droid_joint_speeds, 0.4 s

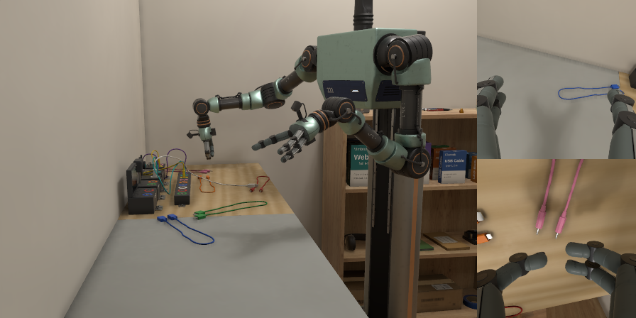R joints 3 63 72 57 -93 99, 362 -646 866, -17 -5 -98, -41 -90 12, 20, tips 0 -19 130, 12 18 130, -12 17 130. L joints -9 -1 137 0 -62 90, 532 235 1035, 91 0 -41, 0 -100 0, 126, tips 0 75 145, 12 -74 147, -12 -74 147. Torso joints 736. Base. Camera 1121 1326 1228, -41 -90 -17, -91 42 -1

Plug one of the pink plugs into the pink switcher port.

[0.01, -0.05, -0.36, 0.27, 0.31, 0.36, 0.84, 0.000, 0.000, 0.000, 0.000, 0.000, 0.000, 0.000, 0.000, 0.000, 0.00, 0.00, 0.00, 0.00, 0.00, 0.00, 0.00, 0.000, 0.000, 0.000, 0.000, 0.000, 0.000, 0.000, 0.000, 0.000, 0.000, 0.000, 0.000, 0.000]
